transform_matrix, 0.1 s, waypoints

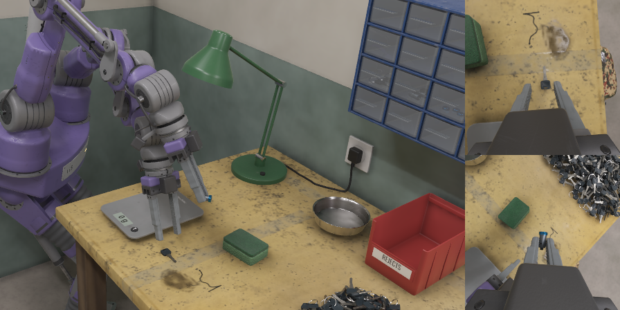R 461 -520 193, 45 -8 -89, -6 -100 6, 12. L 386 -476 55, 23 -26 -94, -70 -71 3, 38. Camera 578 -1574 824, -5 89 -45, 99 10 9
right matrix: 0.892 -0.065 0.447 0.461 -0.030 -0.996 -0.084 -0.520 0.451 0.061 -0.891 0.193; gripper: 0.012
left matrix: 0.677 -0.699 0.231 0.386 -0.649 -0.715 -0.261 -0.476 0.347 0.027 -0.937 0.055; gripper: 0.038

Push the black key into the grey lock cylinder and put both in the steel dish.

right matrix: 0.888 0.013 0.459 0.462 0.042 -0.998 -0.052 -0.518 0.457 0.066 -0.887 0.194; gripper: 0.000
left matrix: 0.667 -0.705 0.241 0.385 -0.662 -0.709 -0.242 -0.484 0.342 0.002 -0.940 0.050
